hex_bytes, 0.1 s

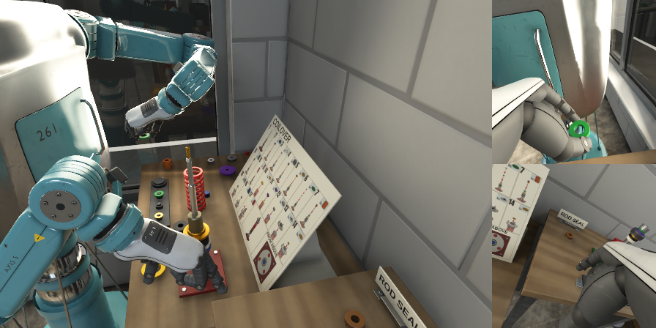R -95 409 328, 2 99 14, 99 0 -16, 72, tips 15 -12 123, 16 105 124, 6 44 74. L -259 351 730, -25 84 48, 89 -1 46, 13, tips 15 -27 124, 16 -66 125, 6 -45 63. Base. Camera 1329, 0 51 86, 100 0 0

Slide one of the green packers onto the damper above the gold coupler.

8008008008008008004108008008008008008008008008007EC7E56DB8747FA769FFF800800800800800800800800800800800800
